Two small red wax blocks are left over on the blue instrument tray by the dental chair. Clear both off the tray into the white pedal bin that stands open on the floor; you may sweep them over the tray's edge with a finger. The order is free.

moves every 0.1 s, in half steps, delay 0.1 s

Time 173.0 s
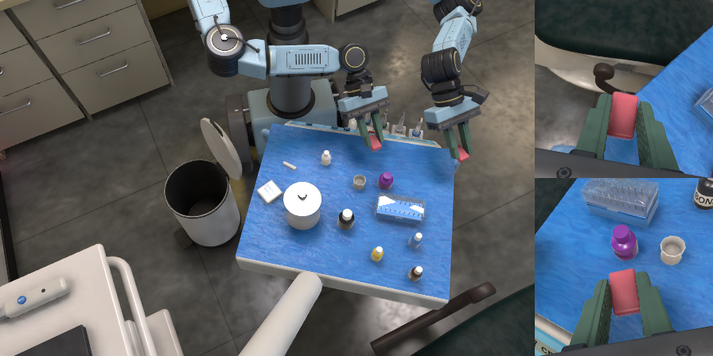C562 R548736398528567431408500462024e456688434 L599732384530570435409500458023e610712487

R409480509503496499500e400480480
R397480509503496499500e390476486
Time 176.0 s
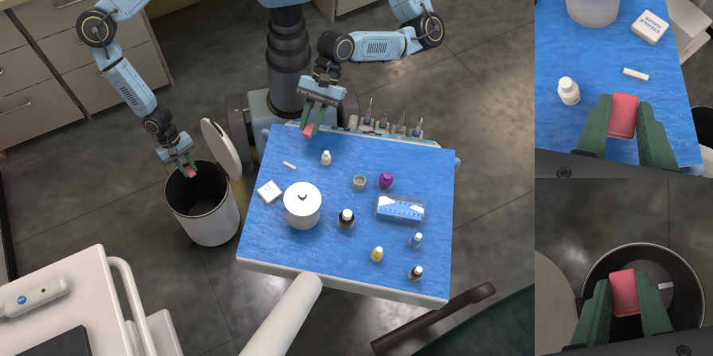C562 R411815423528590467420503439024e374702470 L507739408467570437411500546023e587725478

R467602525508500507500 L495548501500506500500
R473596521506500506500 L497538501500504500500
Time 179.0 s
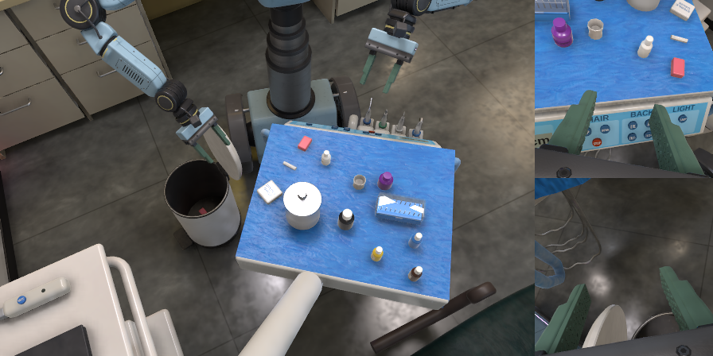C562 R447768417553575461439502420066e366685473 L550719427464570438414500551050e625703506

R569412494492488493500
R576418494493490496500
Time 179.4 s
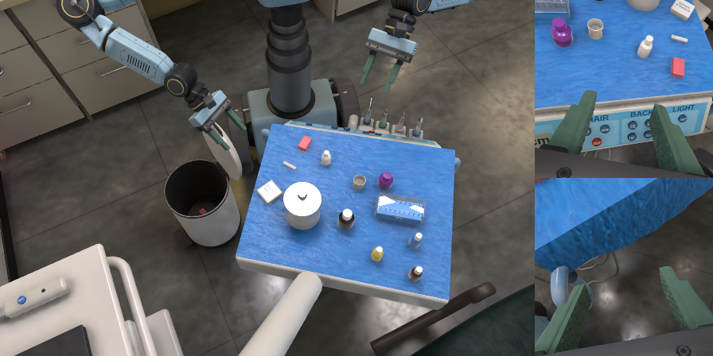C562 R464750416559571462446500416066e369682468 L550719427464570438414500551050e625703506

R593444488e547498432
R600456487502496501500e562498423
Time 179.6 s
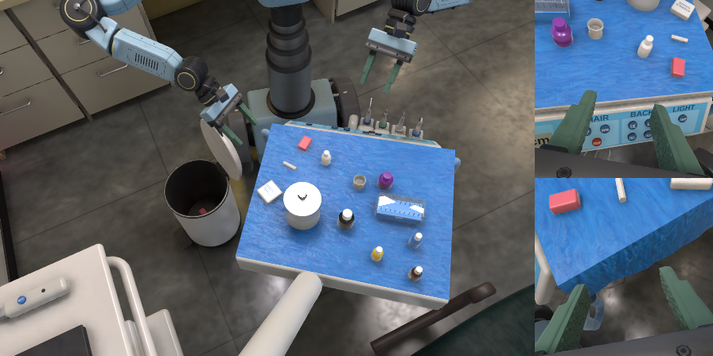C562 R474744415559572463448500415066e374682460 L550719427464570438414500551050e625703506

R603466487501496503500e572502422
R600476485502498504500e578506427
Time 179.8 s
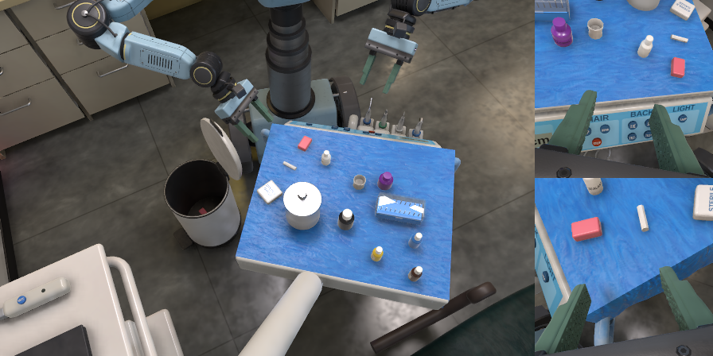C562 R485740414559573465449500414066e382682452 L550719427464570438414500551050e625703506

R593484488e579508437
R576490489502500501500e568504452
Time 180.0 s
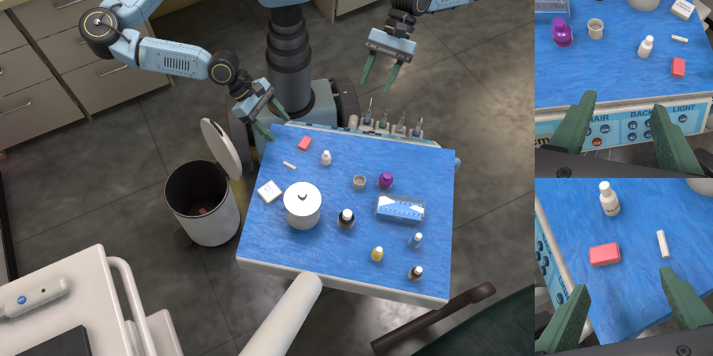C562 R495738413558574466449500414066e391683445 L550719427464570438414500551050e625703506

R556496491
R530498497 L500500500
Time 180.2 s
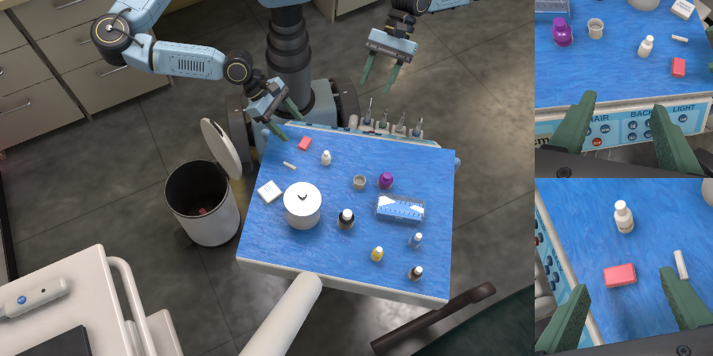C562 R502738412558574466449500414066e397683441 L550719427464570438414500551050e625703506

R509500501500498500500
R500500500
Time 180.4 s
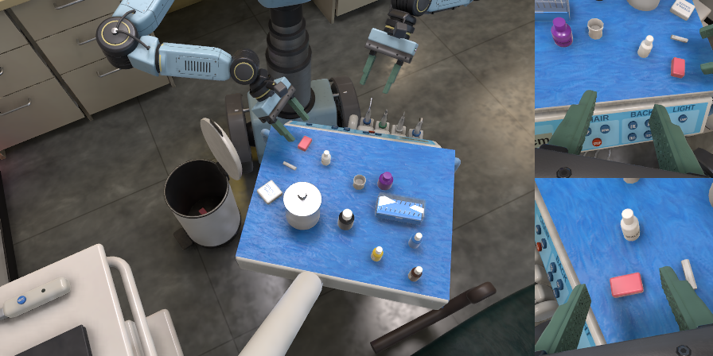C562 R503738412558574467450500414066e398683440 L550719427464570438414500551050e625703506

hold
R501504498
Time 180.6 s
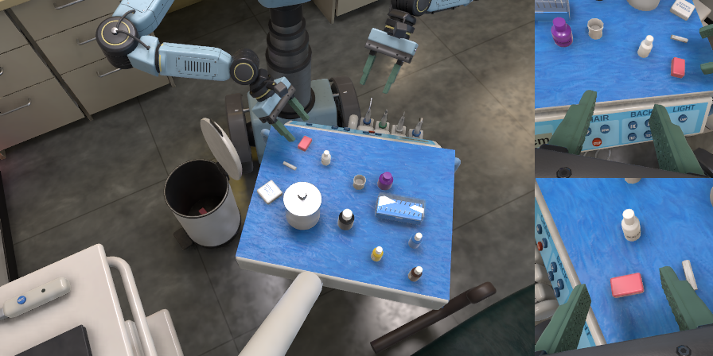C562 R503738412558574467450500413066e398683440 L550719427464570438414500551050e625703506

R509518496
R520534493500502500500
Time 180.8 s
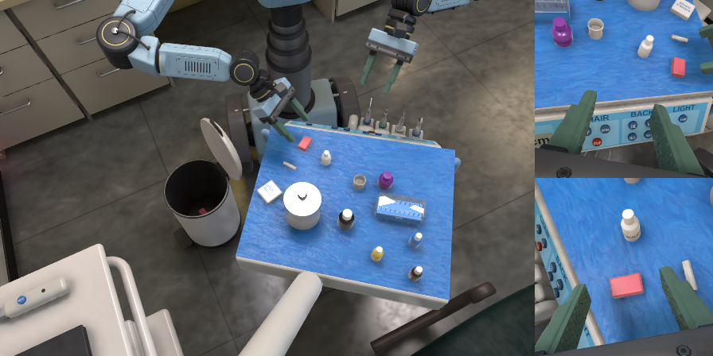C562 R504739411558574467450500413066e399684440 L550719427464570438414500551050e625703506

R524548491
R520554493500500500488
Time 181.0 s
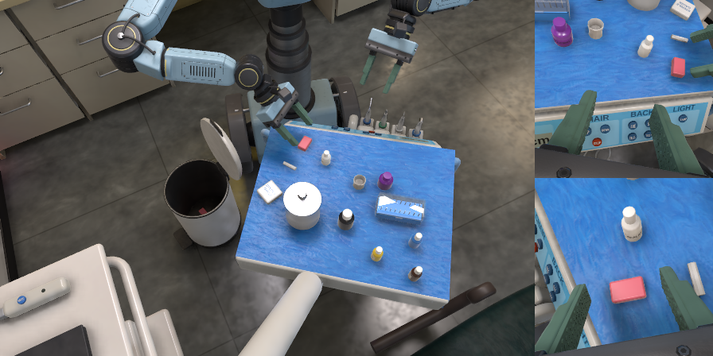C562 R507744410558574466449500414066e402688439 L550720427464570438414500551050e625703506

R511548497
R504536498e509514501
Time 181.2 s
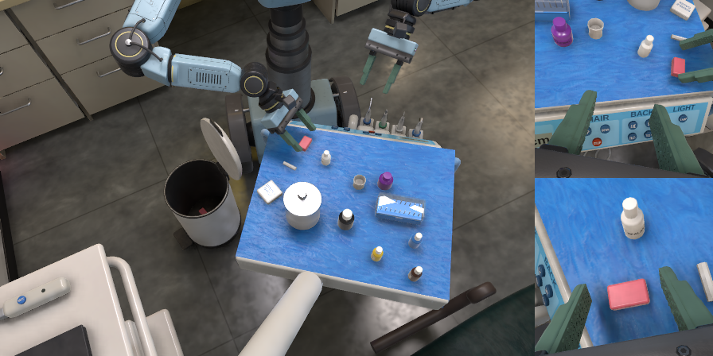C562 R508750410558574467450501414054e404692439 L550720427464570438414500551050e625703506

R500518500
R500504500
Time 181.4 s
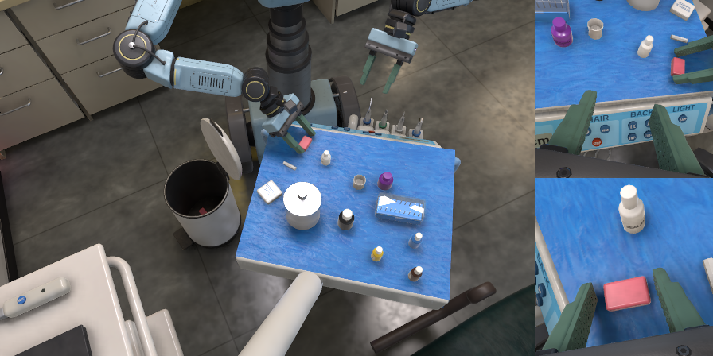C562 R508752410558574466450500414054e405692439 L550719427464570438414500551050e625703506

hold
R498500499499500502481
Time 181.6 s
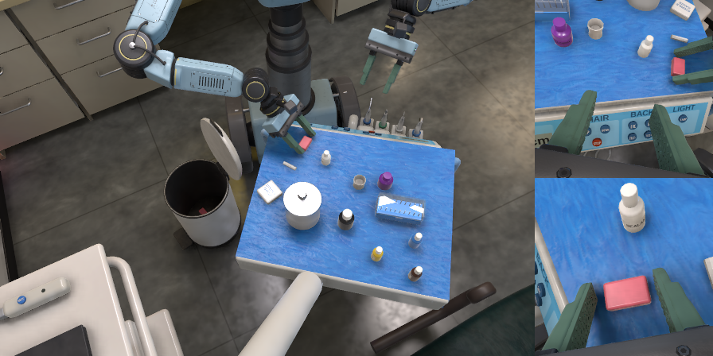C562 R508752410558574466450500414054e405692439 L550719427464570438414500551050e625703506

hold
R500500500500500500500
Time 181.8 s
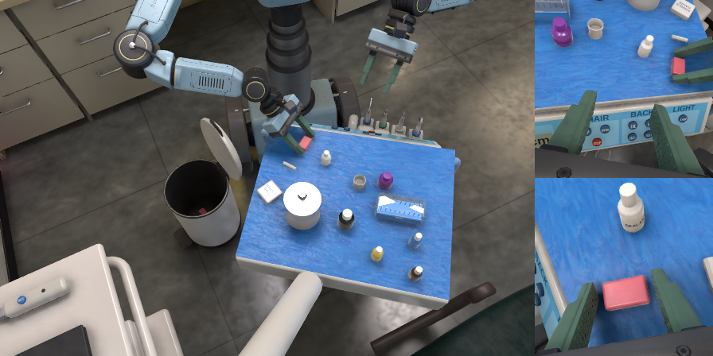C562 R508752410558574466450500414039e405692439 L550720427464570438414500551050e625703506

hold
R500498500
R500484500500500500494
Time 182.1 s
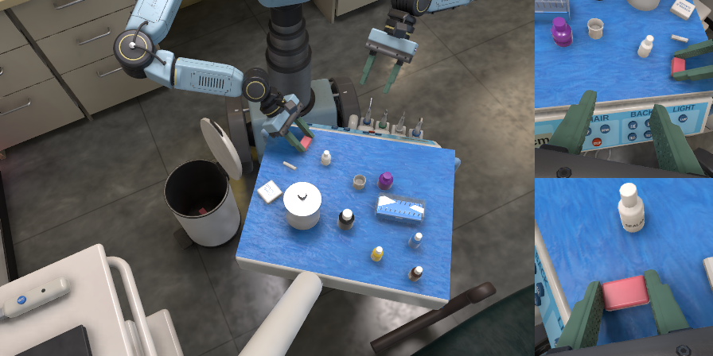C562 R508752410558574466450500414039e405692439 L550719427464570438414500551050e625703506

R500466500
R500452500
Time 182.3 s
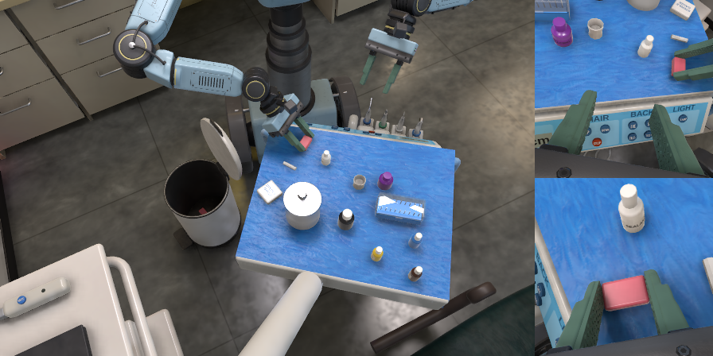C562 R508750410558574466449500414039e404690439 L550719427464570438414500551050e625703506

R500446500
R500450500
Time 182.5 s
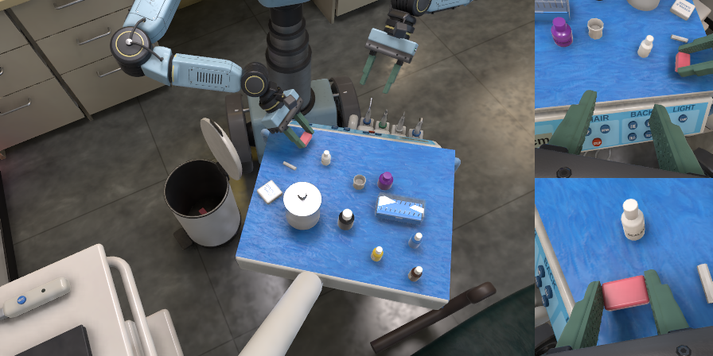C562 R508744410558574466449500414039e404687439 L550719427464570438414500551050e625703506

R502460501
R500476500e502484497
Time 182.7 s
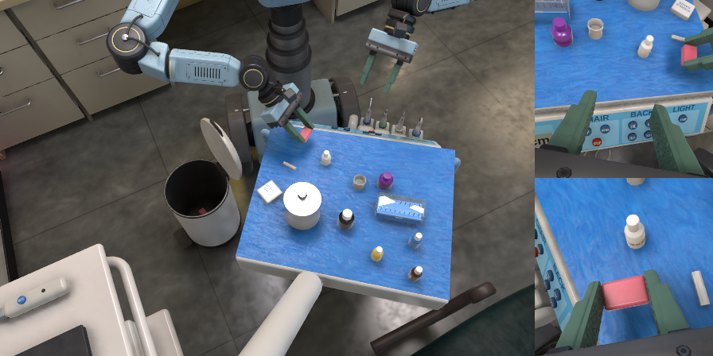C562 R508739410558574466450500414039e403685438 L550719427464570438414500551050e625703506

R500492500e501492498
Re501494498
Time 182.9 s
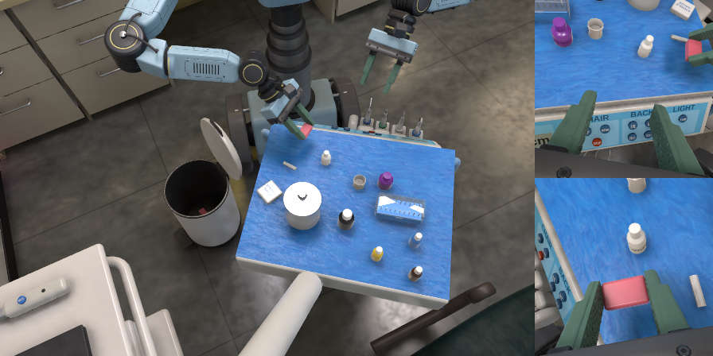C562 R508737410557574466450500414039e403684438 L550720427464570438414500551050e625703506

hold
hold
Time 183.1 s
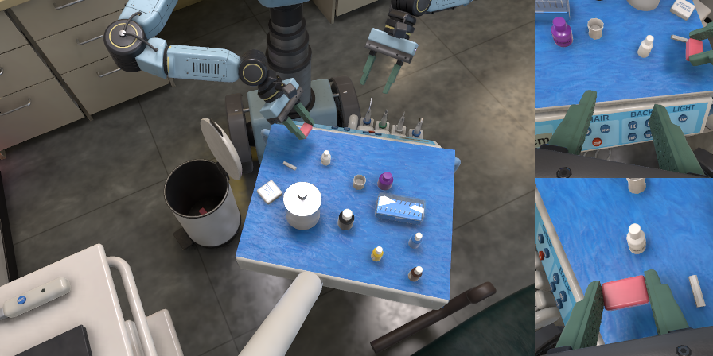C562 R508737410558574466450500414039e403683438 L550720427464570438414500551050e625703506

R472500504
R441500509499502497500
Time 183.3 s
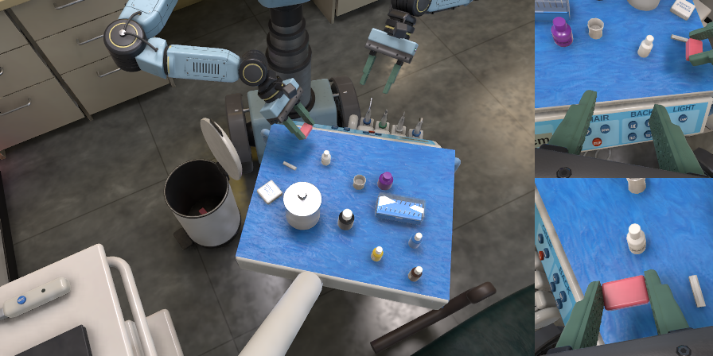C562 R508737410558574466450500414039e401683439 L550720427464570438414500551050e625703506

R417502514
R406506514499500497500
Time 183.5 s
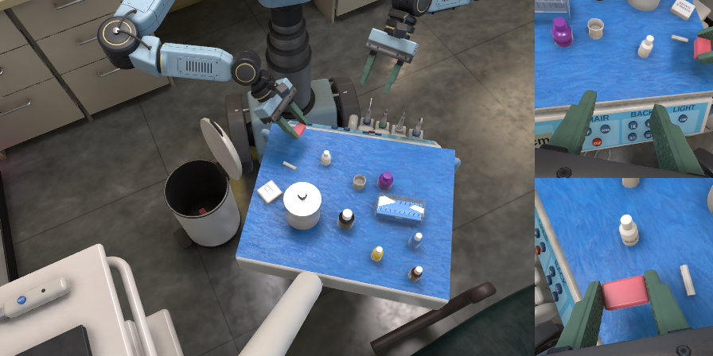C562 R500737411558574465449500414039e393683444 L550719427464570438414500551050e625703506

R400514513499502497500e415484566
R400522513499502497500 L500500500
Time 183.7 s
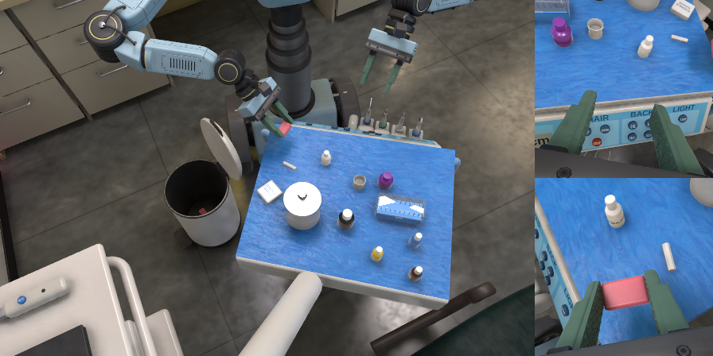C562 R489738412559573465449500414039e383682451 L550719427464570438414500551050e625703506

R402530512
R405544511498502499500
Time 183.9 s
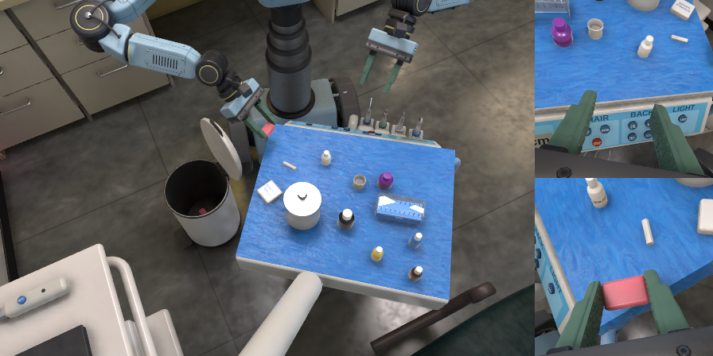C562 R478741414559572464448501415039e375681459 L550719427464570438414500551050e625703506

R412554508
R415562506500504500500
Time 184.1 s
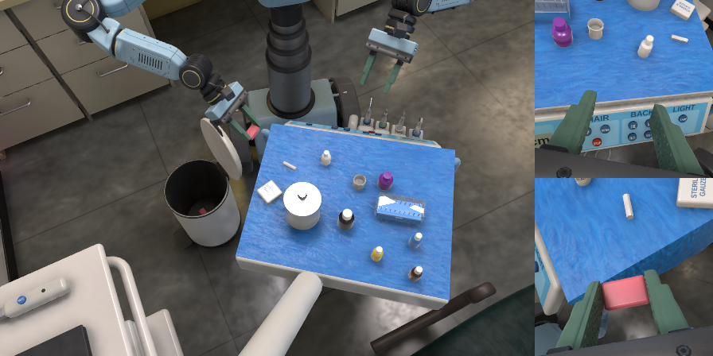C562 R468746415560571463447500415039e370681466 L550719427464570438414500551050e625703506

R423570505
R429576507500504500500 L500500500500498500500
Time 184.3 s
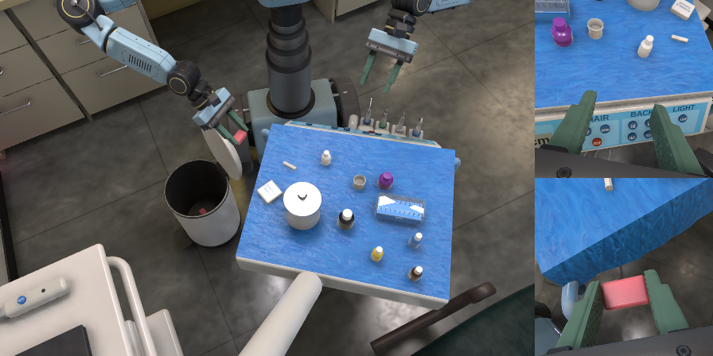C562 R459753415559571463446501416039e367682471 L550719427464570438414500551050e625703506

R433582507502504501500
R438586507501504503500
